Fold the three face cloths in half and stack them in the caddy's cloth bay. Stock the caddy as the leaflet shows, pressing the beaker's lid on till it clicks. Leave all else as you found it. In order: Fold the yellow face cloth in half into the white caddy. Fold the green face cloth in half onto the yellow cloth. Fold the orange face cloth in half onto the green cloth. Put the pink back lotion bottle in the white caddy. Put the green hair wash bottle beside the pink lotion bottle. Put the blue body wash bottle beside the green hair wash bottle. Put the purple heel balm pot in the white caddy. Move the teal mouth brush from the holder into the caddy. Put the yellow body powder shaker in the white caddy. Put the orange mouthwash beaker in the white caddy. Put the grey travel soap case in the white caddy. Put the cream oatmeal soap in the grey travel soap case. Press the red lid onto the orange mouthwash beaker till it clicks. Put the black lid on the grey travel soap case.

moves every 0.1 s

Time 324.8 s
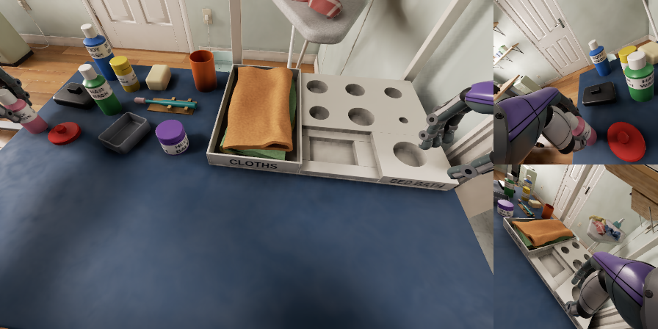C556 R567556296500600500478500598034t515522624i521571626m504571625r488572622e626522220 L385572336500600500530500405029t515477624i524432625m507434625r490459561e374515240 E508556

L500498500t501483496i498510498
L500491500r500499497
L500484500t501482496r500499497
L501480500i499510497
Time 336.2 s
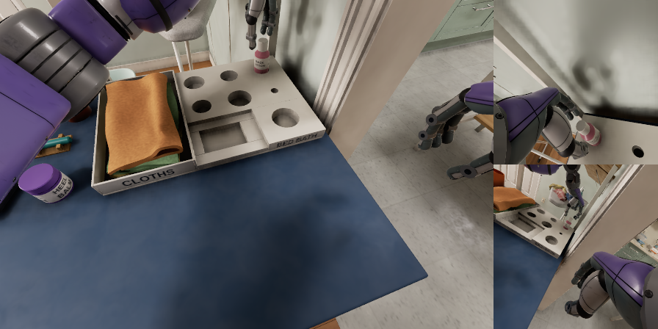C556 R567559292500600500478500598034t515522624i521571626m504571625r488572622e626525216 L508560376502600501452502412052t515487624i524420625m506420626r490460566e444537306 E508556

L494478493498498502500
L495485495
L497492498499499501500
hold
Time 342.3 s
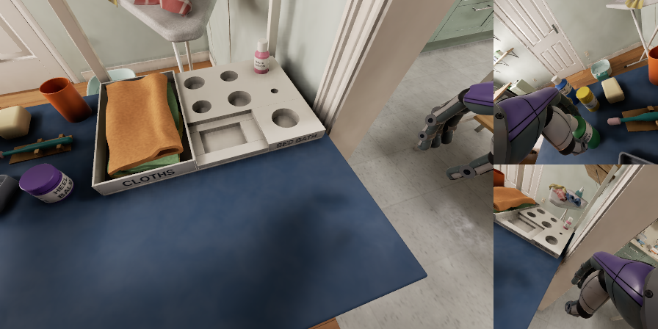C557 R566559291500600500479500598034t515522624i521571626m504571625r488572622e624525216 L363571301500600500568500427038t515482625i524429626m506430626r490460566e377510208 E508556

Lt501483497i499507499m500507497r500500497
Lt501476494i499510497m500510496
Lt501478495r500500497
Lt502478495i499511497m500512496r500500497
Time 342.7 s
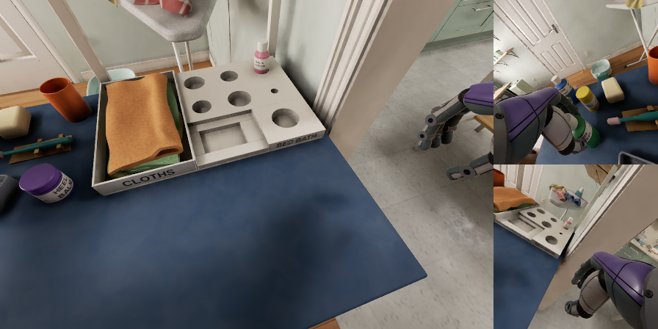C557 R566559291500600500479500598034t515522624i521571626m504571625r488572622e624525216 L363571301500600500568500427035t515480624i524430625m506430625r490460562e377510208 E508556

hold
Lr500500497
hold
L500495500r500499497
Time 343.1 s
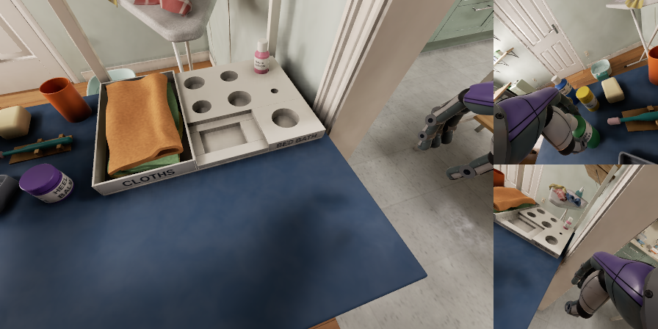C557 R566559291500600500479500598034t515522624i521571626m504571625r488572622e624525216 L363571301500600500568500427035t515480624i524430625m506431625r490460559e377510208 E508556

L500487500
L501480500
L502477500r500499498
L505475502500501500500
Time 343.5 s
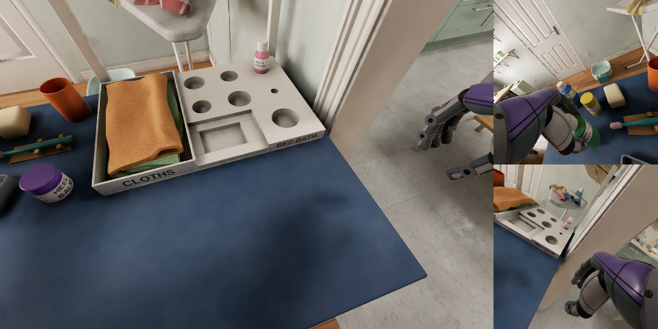C557 R566559291500600500479500598034t515522624i521571626m504571625r488572622e624525216 L364563301500600500568500427035t515480624i524430625m506431625r490458556e377509207 E508556

L508473503500502500500
L513474504500503500500
L518475506500503500500
L525480510500506500500e496505511
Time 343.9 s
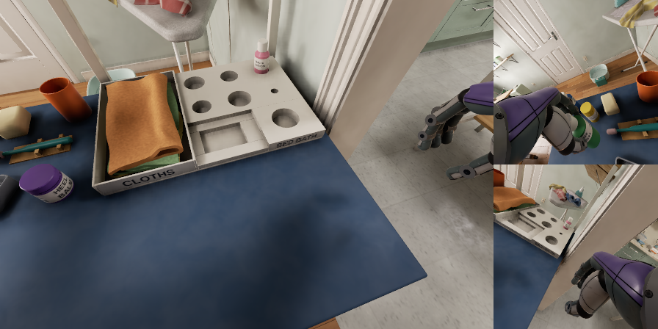C557 R566559291500600500479500598034t515522624i521571626m504571625r488572622e624525216 L370552303500600500565500424035t515480624i524430625m506431625r490458556e377507208 E508556

L533486514499509500500
L540491517500512500500
L546495518500513500500
L548497519500513500500
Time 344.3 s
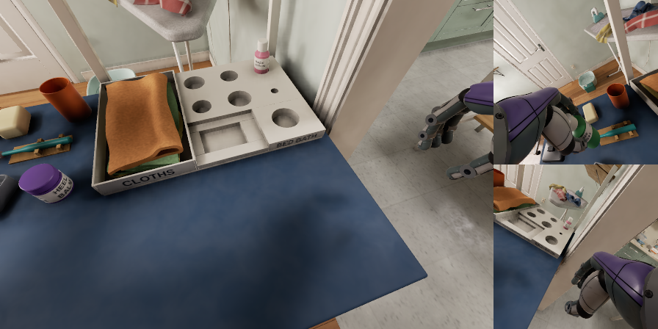C557 R566558291500600500479500598034t515522624i521571626m504571625r488572622e624525216 L387549310499600500551500414035t515480624i524430625m506431625r490458556e375510216 E508556

L549499520500513500500
L549499521500513500500
L549498520500514499500
L549498521500513499500
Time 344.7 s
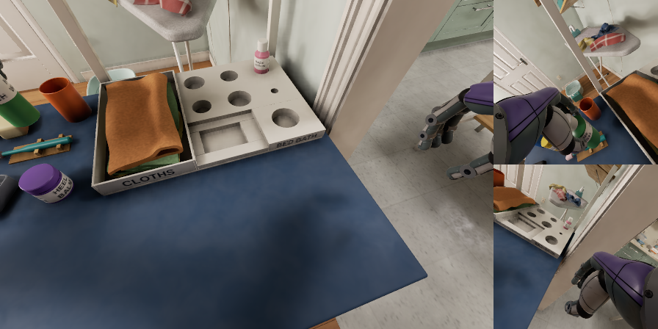C557 R566559291500600500479500598034t515522624i521571626m504571625r488572622e624525216 L407548318500600500534500406035t516480624i524430625m506431625r490458556e373515232 E508556

L547498521500513500500
L546500523500512500500
L544500525500511500500
L544500527500511500500e520526556
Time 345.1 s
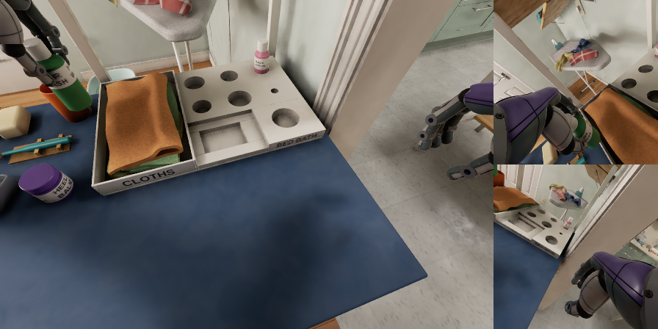C557 R566559291500600500479500598034t515522624i521571626m504571625r488572622e624525216 L426548328499600500517500402035t516480624i524430625m506431625r490458556e377528255 E508556

L542500527500510500500e522519549
L542501528500510500500e526515546
L541502528500510500500e527512541
L542502529501511500500
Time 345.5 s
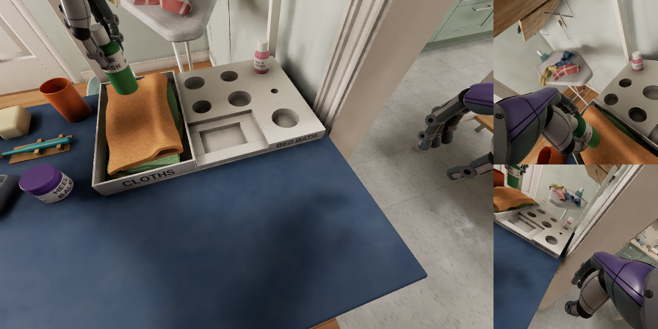C557 R566559291500600500479500598034t515522624i521571626m504571625r488572622e624525216 L444549340499600499503499400035t516480624i524430625m506431625r490458556e388534275 E508556

L540501528501510500500
L540501527501510499500
L541501528500510499500
L540502527500510500500
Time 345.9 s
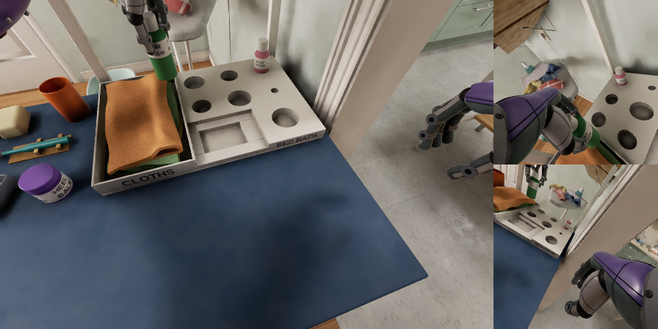C556 R567559292500600500478500598034t515522624i521571626m504571625r488572622e626525216 L462549351500600499488499401035t516480624i524430625m506431625r490458556e402537289 E508556

L540502527501510500500t503477495r499499500
L537505525501508500500
L533507523502506500500
L530509521502505500500
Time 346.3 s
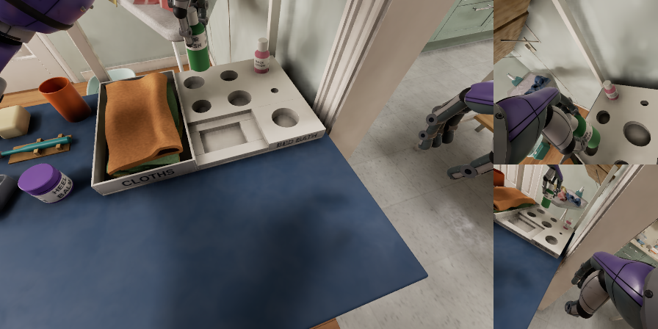C556 R567559292500600500478500598034t515522624i521571626m504571625r488572622e626525216 L477552361499600500477500403034t517480625i524430625m506431625r489457556e416538298 E508556

L529511520502504499500
L526512518501504499500
L523512516501504500500
L518511512501503500500
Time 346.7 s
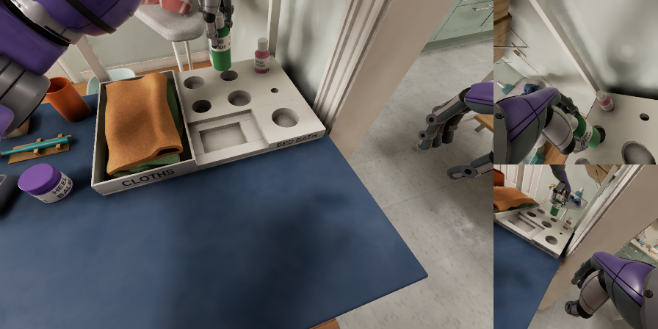C556 R567559292500600500478500598034t515522624i521571626m504571625r488572622e626525216 L488557369499600501472501404034t517480625i524430625m506431625r489457556e426539302 E508556

L512512508
L506512505t500477494m500511497e502503500
L502512502
L500508500
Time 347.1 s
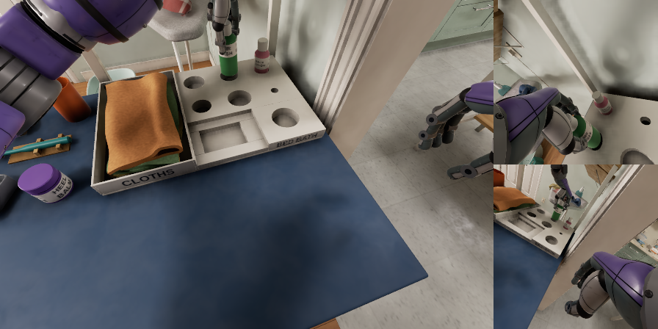C556 R567559292500600500478500598034t515522624i521571626m504571625r488572622e626525216 L490562370499600501471501404035t516480624i524430625m507431626r489457556e428540303 E508556

L500505499
hold
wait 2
L499500501
L498502502
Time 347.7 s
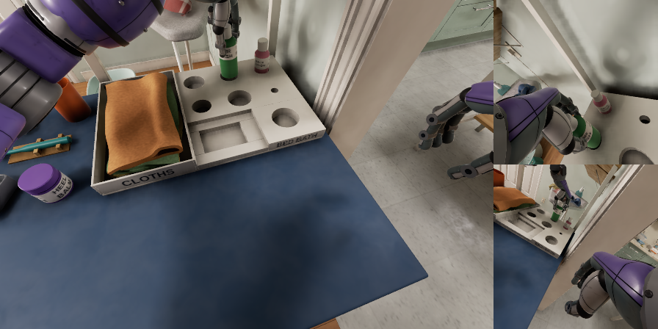C556 R567559292500600500478500598034t515522624i521571626m504571625r488572622e626525216 L490562370499600502471501404035t516480624i524430625m507430626r489457556e428541302 E508556

L498504502
L499505501
L500505500
L501506499
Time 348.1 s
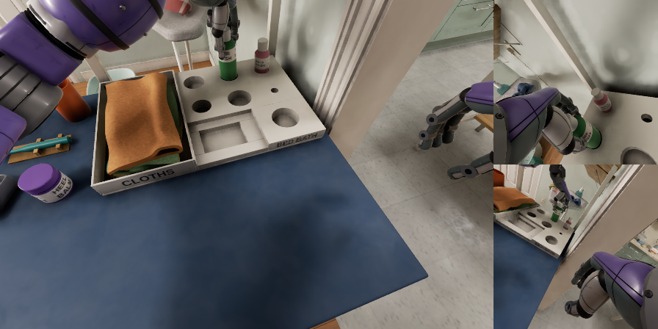C556 R567559292500600500478500598034t515522624i521571626m504571625r488572622e626525216 L489564371500600502471501404035t516480624i524430625m507430626r489457556e428542302 E508556

L500506500
L500506500
L500505500
L500505500
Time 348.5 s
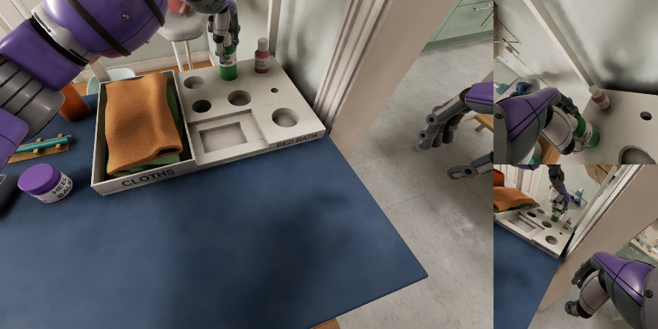C556 R567559292500600500478500598034t515522624i521571626m504571625r488572622e626525216 L490567371499600502471501404035t516480624i524430625m507430626r489457556e427543302 E508556

L500506500t502477494
L500506500
L500506500
L500505500
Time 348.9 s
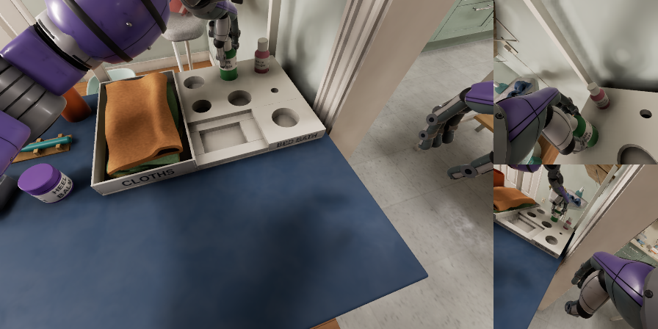C556 R567559292500600500478500598034t515522624i521571626m504571625r488572622e626525216 L490569371500600502471501404034t516480624i524430625m507430626r489457556e427545301 E508556

L500504500
L500500500
hold
hold
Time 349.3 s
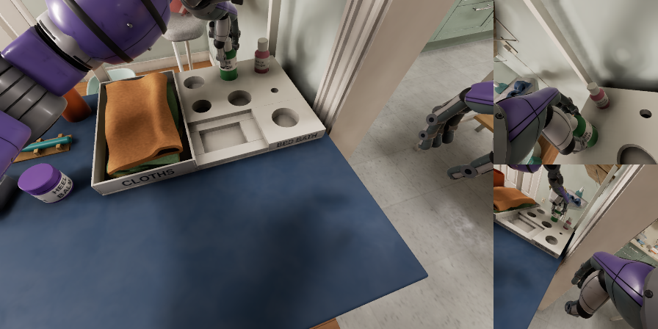C555 R569557293500600500478500598034t515522624i521571626m504571625r488572622e628523218 L491567372499600502471501404034t516479624i524430625m507430626r489457556e429543303 E508556

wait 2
L500500500
Lt501485497i499507499m499508497
Lt500497500i500502500m500502500
Lt500501500i500499500m500499500
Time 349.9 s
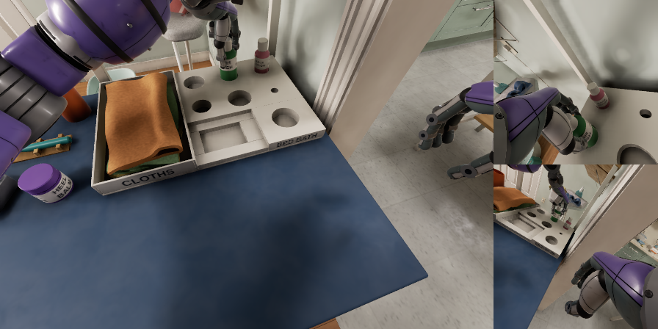C556 R567559292500600500478500598034t515522624i521571626m504571625r488572622e626525216 L490569371499600502471501404036t516481625i525429626m506430626r489457556e427545301 E508556

Lt500501500i500499500m500499500
Lt500501500i500498500m500498500
Lt500502500i500498500m500498500
Lt500506500i500493500m500491500r500501502
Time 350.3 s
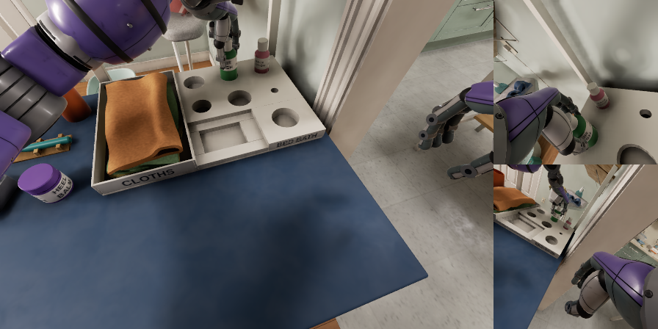C556 R567559292500600500478500598034t515522624i521571626m504571625r488572622e626525216 L490569371499600502471501404041t516483625i525426626m506427626r489457556e427545301 E508556

Lt499508500i499491500m500489499r501502506
Lt499506500m500492499r501503507
Lt499502500r500502506
Lr500500504
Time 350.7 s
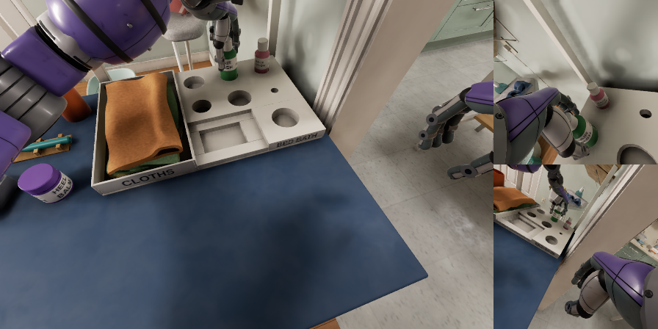C556 R567559292500600500478500598034t515522624i521571626m504571625r488572622e626525216 L490569371499600502471501404056t515489625i524418626m506417625r490460563e427545301 E508556

Lr500500503
L500497500
L500489500
L500480500
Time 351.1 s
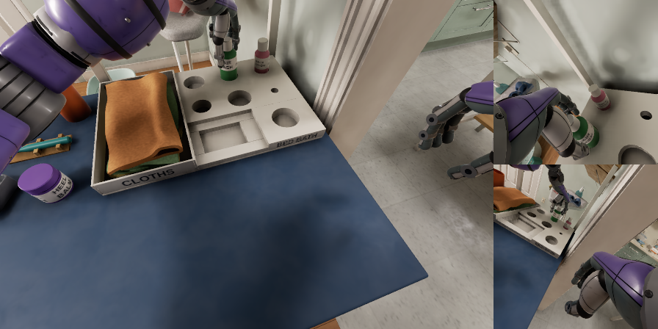C556 R567559292500600500478500598034t515522624i521571626m504571625r488572622e626525216 L490566371500600502471502404056t515489625i524418626m506417625r490460566e427544301 E508556

L499476499
L498476498
L497477496500499500500
L496477495499498500500
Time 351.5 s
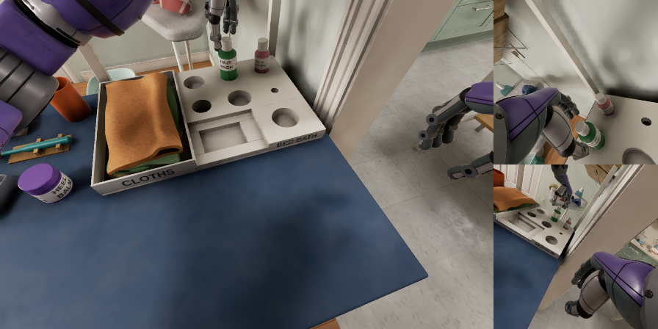C556 R567559292500600500478500598034t515522624i521571626m504571625r488572622e626525216 L489556370500600502472502404056t515489625i524418626m506417625r490460566e428539303 E508556

L494479494499497500500
L494482494499498500500
L496489496
L499496499
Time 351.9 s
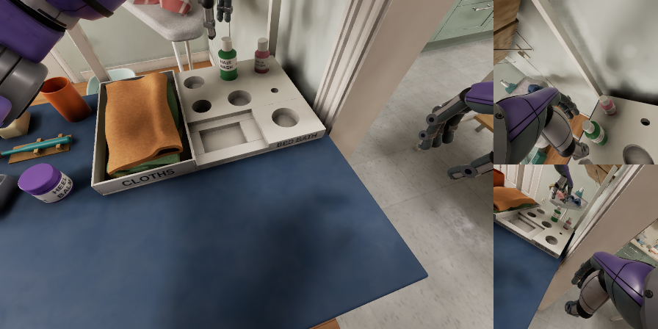C555 R569557293500600500478500598034t515522624i521571626m504571625r488572622e628523218 L489548369500600501474500403056t515489625i524418626m506417625r490460566e429534304 E508556

hold
hold
L482499490500496500500t500504500i500496500m500496500
L463497481500493500500t500507500i500492500m500493500
